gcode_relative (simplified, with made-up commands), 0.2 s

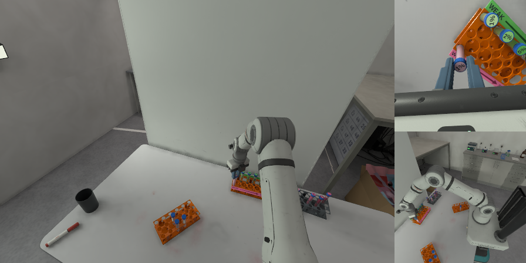R 670 66 130, 0 0 -100, 56 -83 0, 19. Base. Camera 11 166 872, 81 14 -57, 18 -98 0

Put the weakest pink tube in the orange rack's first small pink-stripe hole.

G91 G1 X0.6 Y0.2 Z-19.1 A0.0 B0.0 C0.0 S14.3
